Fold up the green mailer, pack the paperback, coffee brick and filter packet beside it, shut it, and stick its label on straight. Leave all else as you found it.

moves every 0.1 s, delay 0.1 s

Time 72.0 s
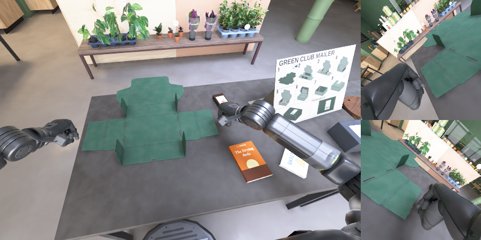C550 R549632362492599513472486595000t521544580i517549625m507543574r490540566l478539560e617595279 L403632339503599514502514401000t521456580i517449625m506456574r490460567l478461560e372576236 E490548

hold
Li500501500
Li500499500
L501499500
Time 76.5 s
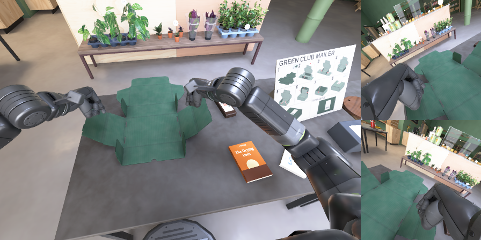C550 R513599356469595509477483596000t521544580i518546624m507543574r490540566l478539560e597596300 L439599345527595518506517402000t521456580i517452624m506456574r490460567l478461560e377575253 E490548

Ri500502501 Lt499501515i499482504m500499511
Lt497517537i500467505m499491532
Lt495545542i504454501m499462547l501500500
Lt495552528i506462497m500441538
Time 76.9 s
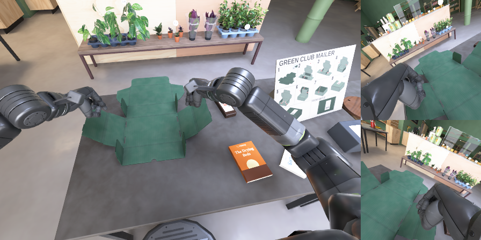C550 R513599356469595509477483596000t521544580i518547624m507543574r490540566l478539560e597596300 L439599345527594518506517402005t519462606i517429629m505454596r490460567l478461560e377575253 E490548

Lm501447519l501500500
Lt499520497i504486496m501473502
Lm501489500
Lt500504499
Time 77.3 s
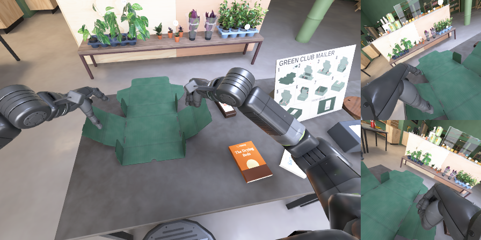C550 R513599356469595509477483596000t521544580i518547624m507543574r490540566l478539560e597596300 L439599345527594518506517402095t515510624i523401626m506397625r490460567l478461560e377575253 E490548

hold
Rt500501505i499507502m499500502
Rt498496523i499524505m499502517
Rt496475541i501544503m498521540
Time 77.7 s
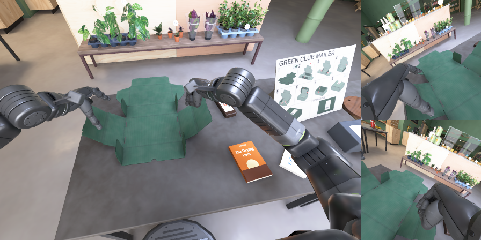C550 R513599356469595509477483596000t521544583i517551625m506543575r490540566l478539560e597596300 L439599345527594518506517402096t515512623i523399626m506393626r490460567l479461560e377575253 E490548

Rt495451538i505548499m499545547l501500500
Rt496449521i505531497m501555534
Rt498467504i505518496m502545512l501500500
Rt499486498m502525501
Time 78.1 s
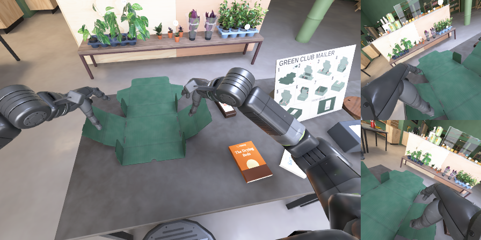C550 R513599356469595509477483596082t516497625i521598627m505590626r490540566l478539560e597596300 L439599345527594518506517402096t515512623i523399626m506393626r490460567l479461560e377575253 E490548

Rt499494498i502506498
hold
R498500500501498499500t500506501i501496501m500497500 L501500497501503502500t500497501i500501500m500504500
R489503505502490497500t500512501i500491500m500490499 L504503493504512507500t500491502i500506500m500509500
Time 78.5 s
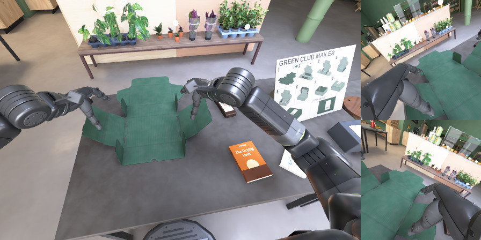C550 R512599356469595509477483596096t515488623i523604625m507606626r490540566l479539560e597596300 L439599345527595518505517402096t515512623i523399626m506393626r490460567l479461560e377575253 E490548

R479506511503482494500t500516501i500490500m500489500 L506507488507522512500t500489501i500508499m500512499
R473507515503477493500t500513500m500488500 L508508486509528514500t500488501m500511500
R472507515504476492500t500512500i500492499m500488500 L508509485510529515500t500490500i501507499m500512500e493490488
R472508515504476493500t500512500i500489500m500488500 L508509485510529515500t500490500i500511500m500512500
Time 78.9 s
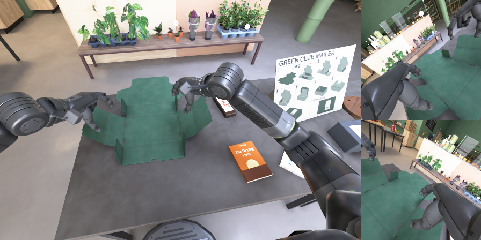C550 R505602361475597505453483587072t515505624i523592625m507593625r490540566l479539560e593594304 L441602341518596520474525407078t515500625i523408625m506406625r490460567l479461560e375574250 E490548

R473508514504477493500t500508500i500488500m500488500 L508509485510529515500t500490500i500513500m500512500
R473508514504477493500t500505500i500494500m500495500 L508509485510529514500t500490500i500512500m500512500
R473507514504477493500t500503500i500495500m500495500 L507509485510529514500t500491500i500512500m500512500
R473507514504477493500t500502500i500499500m500499500 L507509485510529515500t500491500i500510500m500511500
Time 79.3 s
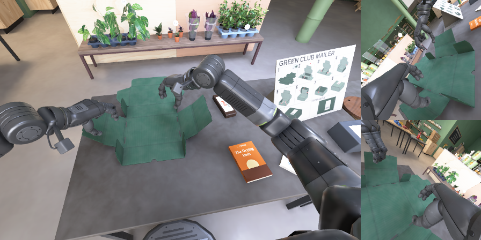C550 R494606366483599503427485567051t515515624i523581625m507581625r490540566l479539560e584590311 L443606336508595529436527428051t515488625i524422625m506422625r490460567l479461560e373571246 E490548

R473508514504476493500t500509499i500495500m500494499r500500498l500500498 L508510484510529515500t500491500i500505500m500505500
R473508514504476493500t500501500i500499500m500499500r499500500l501500500 L508510484510529515500t500500499
R473509514504477493500t500508499i500495499m500495499r500500499l500500499 L507509485510529515500t500492498i500506499m500506498r500500498l500500499
R473513512503480493500t500496501i501500500m500500501r500500501l500500501 L507509487509526513500t500498500i500501500m500502500r500500499l501500500
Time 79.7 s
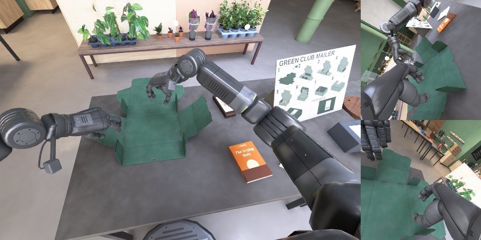C550 R483610372492600504409491540042t515520624i523577625m507577625r490540565l479539559e571585317 L446610330502592539410519462037t515481624i524429625m506429625r490460566l479461560e373569245 E490548

R472521509503483494500 L506510489507521511500t500496500
R473532504502490497500i500502500 L504510493504512506500t500498500i500501500m500501500
R473541501t500498500m500501500 L502509496501505503500t500490498i499505499m500505499r500500498l500499498
R473547499 L501508499t500499500i500499500m500499500r500500501l499500500
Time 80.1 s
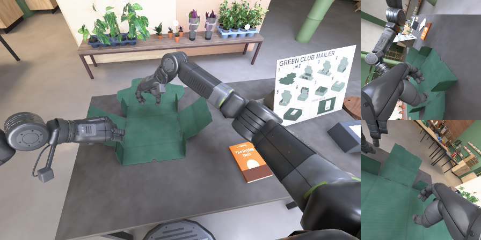C550 R472620375498600505402497521045t515517625i524577625m507577626r490540566l478539559e556581320 L447614327502589546401509486029t515476624i524432625m506432625r490460566l479461559e373570245 E490548

R473547498 L501508499r500500501l500500501
R480541498 L501506500
R488535498 L501503499i500499500
R496529500
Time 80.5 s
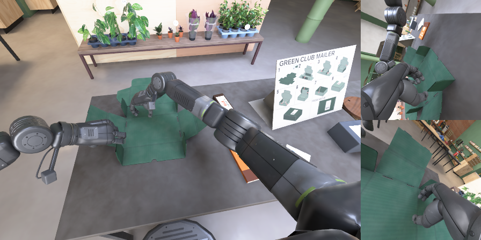C550 R463637375498600505402497521046t515517625i524577625m507578626r490540566l478539560e544586316 L447617327501589546401509486029t515475624i523431625m506431625r490460566l479461560e374571245 E490548

R500525499e492503497
R502514499
R504515499
hold
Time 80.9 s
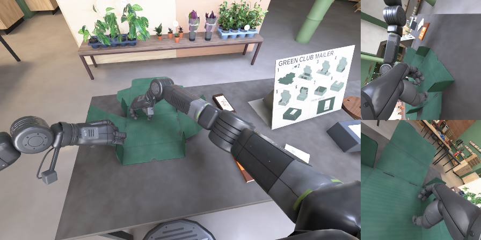C550 R461642376498600506402497521047t515515624i524577625m507578626r490540566l478539560e539586316 L447617328501589546401509486030t515475624i523431625m506431625r490460566l479461560e373571246 E490548

hold
hold
Rt501502501
Rt501503501 L501500502
L501500504
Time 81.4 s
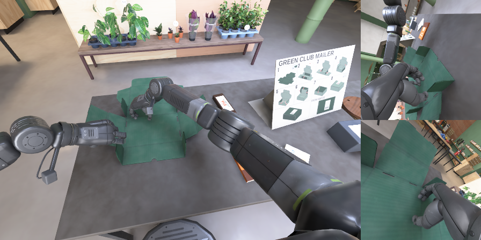C550 R461642376499600506402498521048t515515624i524577625m507578626r490540566l478539560e539585316 L447617328501589546401509486030t515475624i523431625m506431625r490460566l479461560e373571246 E490548

hold
Rt501503500 L500500504
Rt501504500
hold
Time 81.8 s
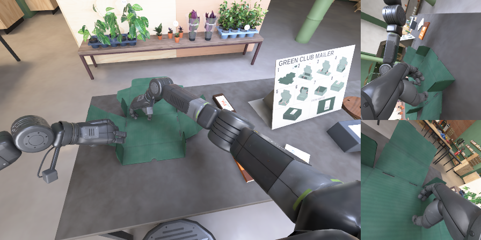C550 R461642376499600506402498521047t515515624i524577625m507578626r490540566l478539560e539585316 L447617328501589546401509486030t515475624i523431625m506431625r490460566l479461560e373571247 E490548

hold
L501513502
L501525502
Rt501504501 L500531501
L500524502
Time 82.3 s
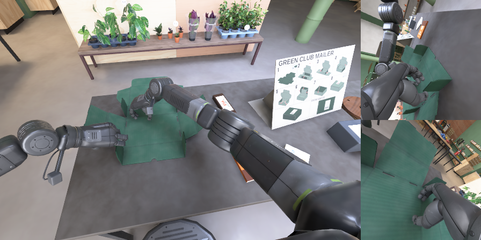C550 R461642376499600506402498521047t515515624i524577625m507578626r490540566l478539560e539585316 L447623329501589546401509486030t515475624i523431625m506431625r490460566l479461560e374573247 E490548

Rt501505501 L500515501
hold
hold
Rt501505500
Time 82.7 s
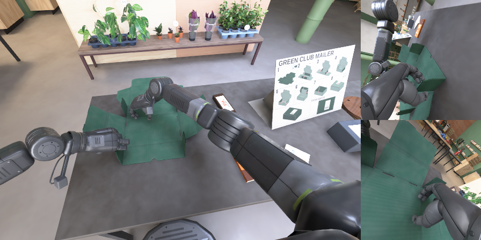C550 R461642376499600506402498521047t515516625i524577625m507578626r490540566l478539560e539585316 L447629328501589546401509486030t515475624i523431625m506431625r490460566l479461560e375576247 E490548

hold
Lt500496500i500504500m500505500
hold
Rt501505500 Lt500496500
Lt500496500i500504500m500505500
Li500504500m500505500
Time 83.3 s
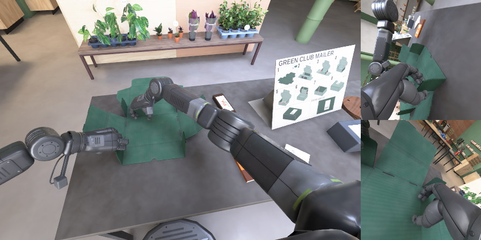C550 R461642376499600506402498521047t515516625i524577625m507578626r490540566l478539560e539585316 L447629328501589546401509486022t515472624i523434625m506435625r490460566l479461560e375575247 E490548

Lt500497500i500504500
Rt501506500 Lt499497500i500504500m500505500
Lt499497500i500504500m500505500
Lt500496500i500504500m500505500
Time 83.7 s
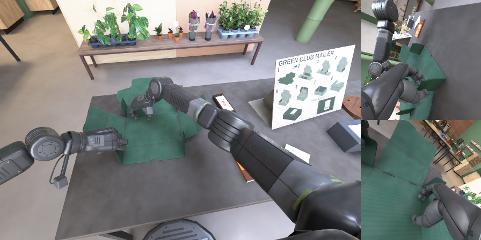C550 R461642376499600506402498521047t515516625i524577625m507578626r490540566l478539560e539585316 L447629328501589546401509486015t516469624i523438625m506440625r490460566l479461560e375575247 E490548

Lt500496500i500504500m500505500
Lt500496500i500504500m500505500
Lt500496500i500504500m500504500
Lt500496500i500505500
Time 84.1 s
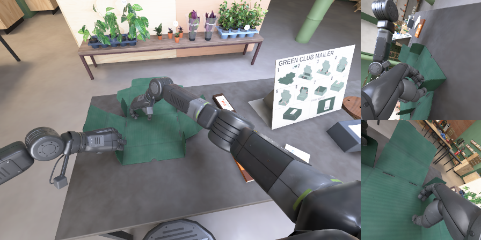C550 R461642376499600506402498521046t515516625i524577625m507578626r490540566l478539560e539585316 L447629328501589546401509486004t515464624i523444625m506447625r490460566l479461560e375575247 E490548

Lt500501500i500505500m500500499
Rt500506499 Lt501490497i499504498m499506497r500500499l500500499
Lt502479491i498507496m499511494r500500497l500500497
Lt504470486i497510494m499514492l501500497
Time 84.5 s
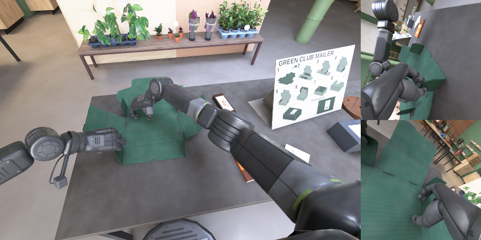C550 R461642376499600506402498521046t515516624i524577625m507578626r490540566l478539560e539585316 L447628328501589546401509486000t515463625i524448626m506448625r490460566l479461560e374575247 E490548

L501500502i497511495r500500497
L500498505496500499500m499515492r500500497l501499497
L499496511489501498500i498511495r500500497e504497517
Rt501506501 L498494518481501498500r500500497
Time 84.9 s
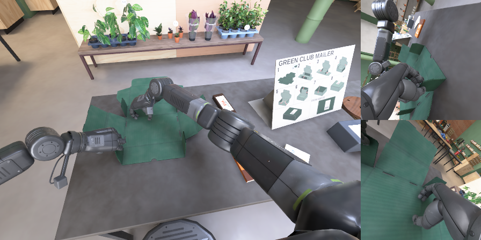C550 R461642376499600506402498521046t515516624i524577625m507578626r490540566l478539560e539585316 L447629329502589545401509486000t514461624i522448624m504449625r490460563l479461556e375576247 E490548

L498495524476502497500t504474488r500500497l500500498
Rt501506501 L497498528475502497500
L496503530478502497500r500499497l500500498
L496507530483501498500
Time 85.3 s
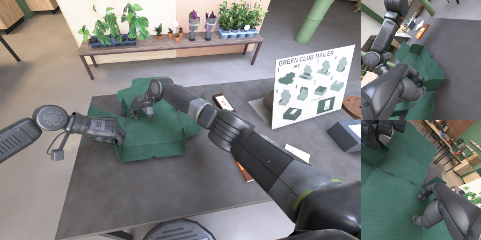C550 R461642376499600506402498521046t515516624i524577625m507578626r490540566l478539560e539585316 L446627334506597522401509486000t515461624i523448624m506449625r491460559l479460554e380576261 E490548

L496511530490500499500
R502505500 L497515527495500500500t502474487r499499499l500499499
R502487500 L496518524497500500500
R506472503501496503500 L497518519
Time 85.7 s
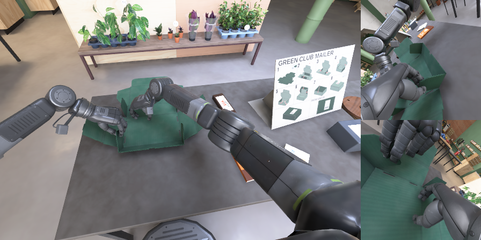C550 R462642376500600506402498521045t514517624i524577625m507578626r490540566l478539560e539585316 L445628344509600502401509486000t516460623i523448624m506448626r490459557l479460552e388577273 E490548

R514462508503490503500t501499500 L498515511499500501500t501476489m499516490r500499499l500499499
R523463510504485503500t500496500 L500511505
R526465510504483502500t500495500 L500509503500500501500
R526465511504483502500 L499509504500500501500
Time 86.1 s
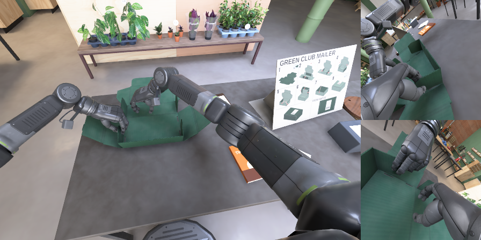C550 R466631377496600508401495510043t516520625i524577625m507578626r490540566l478539560e545582318 L445633349510600499401510486000t516459623i523447625m506448626r490458556l478458551e393579276 E490548

R526467512504484502500 L498510504
R529474513504487502500 L499509504500500501500
R536487515 Lm498517489r500499500
R541499516501498501500
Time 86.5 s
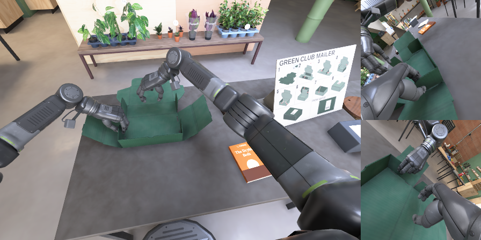C550 R476618383491599513401493488046t515517625i524577625m507578626r490540566l478539560e550576321 L444635351510600498401509486000t516460623i523447625m507448626r490458556l478458551e396580278 E490548

R544503517501500501500
R544503516502500501500
R544503516
R535502513501500501500e513493502
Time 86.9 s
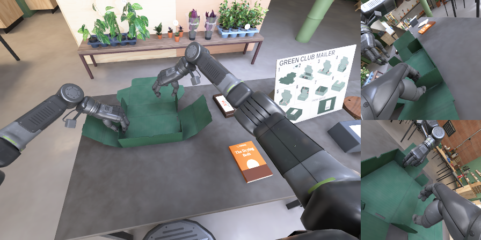C550 R492618389489598515401492486046t515517625i524577625m507578626r490540566l478539560e557576322 L444635351510600498401509486000t516460623i523447625m507448626r490457556l478458551e396580278 E490548

R519501507
hold
hold
R500499499 Lt500476489i498511495m498518488
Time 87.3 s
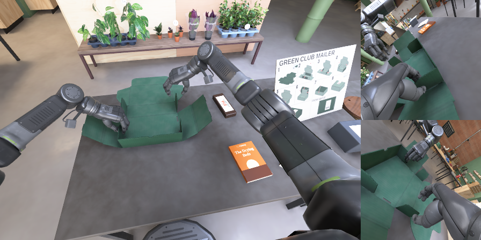C550 R501619393488598516401491486046t515517625i524577625m507578626r490540566l478539560e560574322 L444635351509600498401509486000t516460623i523447625m506448626r490457556l478458551e395580278 E490548

hold
Rt500506500i500496501m500495500 Lt500488496i499506498m499509495
L500501499t501500500i499500500m501500500
Ri500496500m500494500 L499500499t500501500i500499500m500499500
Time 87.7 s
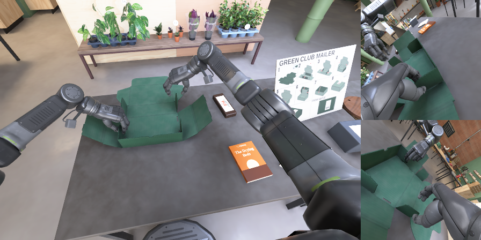C550 R501619393489598516401491486044t515518625i523577625m507577626r490540566l478539560e561574322 L444635351510600498401509486000t515460623i523447624m506448626r490457556l478458551e396580278 E490548

Rt500501500i500497500m500498500 L499498499t500501500i500498500m500498500
Rt500506499i500496499m500497499r500500499 L499491499t500501500i500498500m499498500
Rt500502500i500498500m500498500r500500501 L500480499t500502500i500497500m500497500e495489501
Rt500504499i500498499m500497499r500500499 L502469499t499509500i500491500m500489499r500502503l500501503
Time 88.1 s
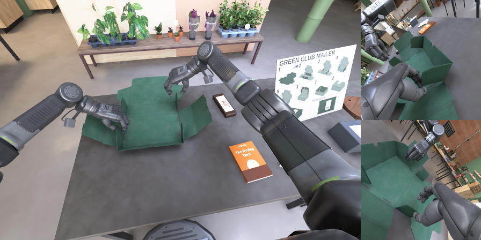C550 R501619393489598516401491486032t515524624i523571625m507571625r490540566l478539560e561574322 L444633351509600499401509486002t516462624i523445625m506445627r490457556l478458551e395579278 E490548

Rt500508498i500495499m500495499r500500498l501500498 L505462498t499515501i501486501m500486499r500503504
Rt500501500i500499500m500499500r500500499l501500500 L515464498501500501500t499519501i500484501m500485499r500502506l501502506
Rt500503500i500499500m500499500l501500499 L529469498503500502500t500515501i501486501m500485500l500501503
R501500499t499495501i500502501m500502501r500500502l500500501 L544482497506500503500t500508500i500491500m500490500r500500502l500500503
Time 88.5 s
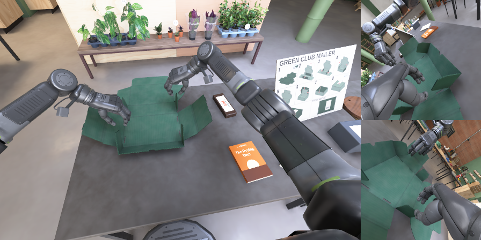C550 R501619393489598516401491486024t516529623i523568625m507567625r490540565l479539559e561574322 L447620351508600500401508486033t515478625i523430626m506430625r490460561l478460555e393573278 E490548

R502501499r500500501 L555494495509500504500r500500502l500500502e508498508
R502501499500501500500 L557509495510500504500r500500502e512503510
L555519496509500503500
R501500499 L550530497506499502500r500500502l500500501
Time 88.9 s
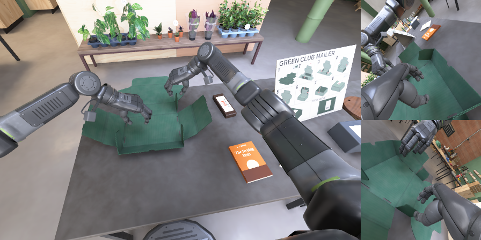C550 R501620393489598516401491486029t515525624i524570625m507569625r490540566l479539559e561575322 L464619350503600509401505487045t515483624i523423626m506422625r490460563l478460558e395572281 E490548

L544538498r500500502
L536542499
L526539499
L515534499l501501501
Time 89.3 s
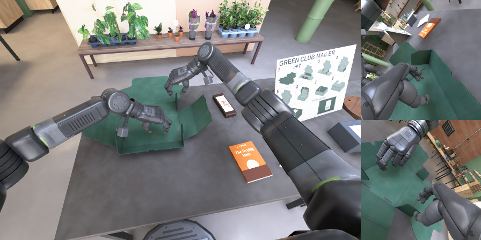C550 R501620393489598516401491487029t515525624i524570626m507569625r490540566l479539559e561575322 L483634350501599514401503486046t515483624i523423626m506422625r490460566l478460559e405580286 E490548

L506530499
L501522499e506508500
R500499499 L499515498
hold
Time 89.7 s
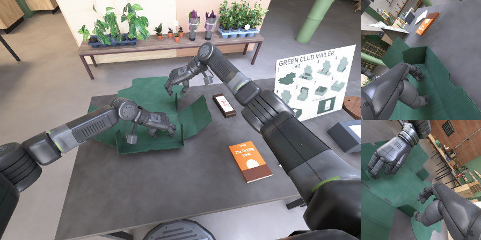C550 R501620393489598516401491487029t515525624i524570626m507569625r490540566l479539559e561575323 L486642351501599515401503486048t514485624i523423626m506422625r490460566l479461560e409584287 E490548

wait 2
Lt501497501i501499500
hold
L497514499499501499500t501496501
R500500502
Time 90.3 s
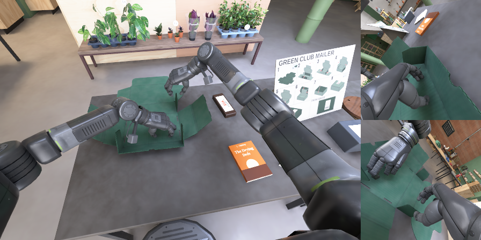C550 R501620394489598516401491487029t515525624i524570626m507569625r490540566l479539559e560574323 L486642351501599515401503485048t515485624i524423625m506422625r490460566l479461560e409584288 E490548

L498514498
hold
Lt500496500
hold
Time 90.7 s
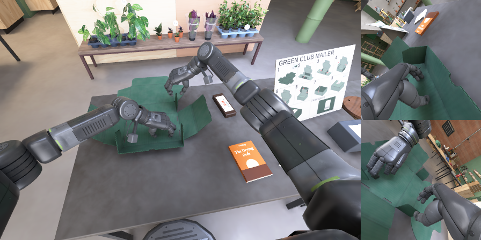C550 R501620394489598516401491487029t515525624i524570626m507569625r490540566l479539559e560574323 L486642351500599515401502486047t515485624i524423625m506422625r490460566l479461560e409583288 E490548

R500502501 Lt500495500
R499513501
R499525501
R499530501 Li499500500
R500524502
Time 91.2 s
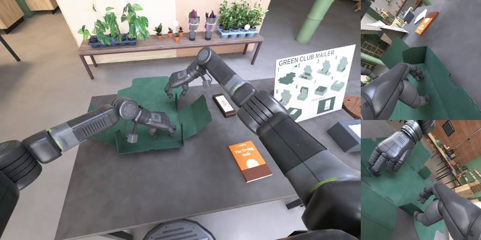C550 R501624394489598516401491487029t515525624i524570626m507569625r490540566l479539559e558575323 L486642351500599515401502486047t515485624i524423625m506422625r490460566l479461560e409583288 E490548

R500515501 Lt500494501
hold
hold
hold
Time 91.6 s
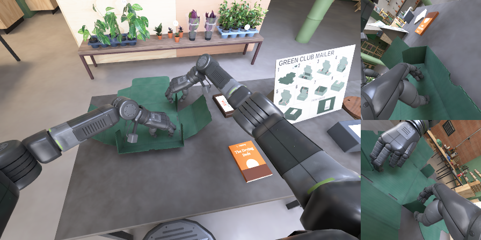C550 R501631394489598516401491487029t515525624i524570626m507569625r490540566l479539559e555577322 L486641351500599515401502486047t515484625i523422625m506422625r490460566l479461560e409583288 E490548

Lt500494500i501500500
Rt500504500i500495500m500495500
Lt500494499
Rt500504500i500494500m500495500
Rt500504500i500494500m500495500
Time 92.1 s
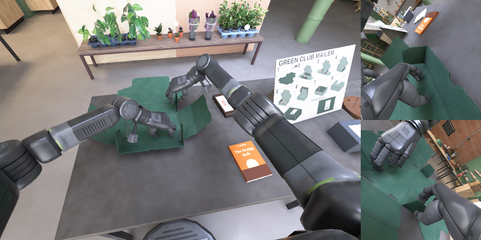C550 R501631394489598516401491487022t515528624i524566626m507565625r490540566l479539559e555577322 L486642351499599515401502486047t515484625i524422625m506422625r490460566l479461560e410583289 E490548

Ri500494500m500495500
Rt500503500i500494500m500495500
Rt500503501i500494500m500494500
Rt500504500i500494500m500495500 Li500501501
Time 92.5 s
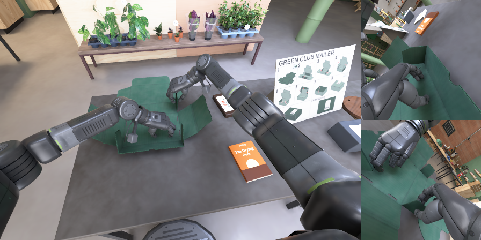C550 R501631394489598516401491487012t515532624i524559626m507559625r490540566l479539559e555577322 L486642351500599515401502486047t515484624i524422625m506422625r490460566l479461560e409583288 E490548

Rt500504500i500494500m500494500
Rt500506500i500494500m500494500
Rt500505500
Rt500505500 Lt500493500
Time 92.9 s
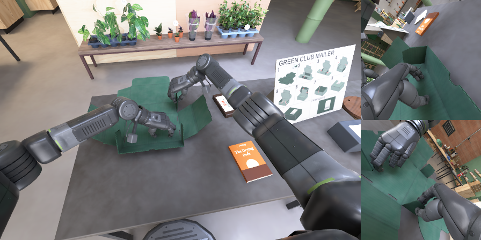C550 R501631394489598516401491487002t515536624i524553626m507553626r490540566l479539559e555577322 L486642351501599515401503486047t515484624i524423626m506422625r490460566l479461560e409584288 E490548

R501499499503501500500t501510496i498493497m499495497r500500499l500500499
R501498496508501501500t502521491i497488495m499490494r500500497l501500498
R502497492512501502500t504529486i496485493m498485491l501500497 Li499500499
R502496489514501502500m498487492r500500497 Lt500493500
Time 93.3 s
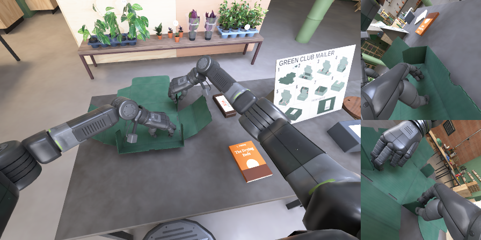C550 R501631393489597522401491487000t515538624i524550626m507551625r490540564l479539558e560580321 L486641351501599515401503486047t515484624i524423626m506422625r490460566l479461560e410583288 E490548

R502497487515501502500t503529486i494485493m498486492r500500497l501500497 Lt500492500
R501498487515501502500t503530486i492486494r500500497
R501499486514501502500r500500497l500500498 Li501500500
R501500484513501502500i496485493r500500497l500500498
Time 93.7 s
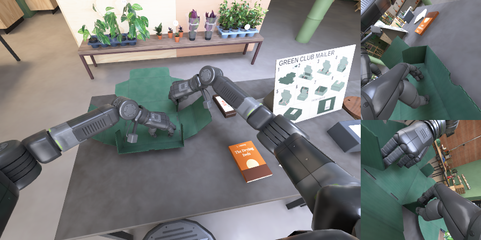C550 R501630390487590542401491487000t513538624i522550626m505551625r490540561l479539555e574590314 L486642351500599514401502486046t515484624i523423625m506422625r490460566l479461560e409583288 E490548

R502502479512501502500e529512482
R503504476505500498500r500501498l500501498e523506487 Li501500501
R503507474493499493500
R501510476484499489500
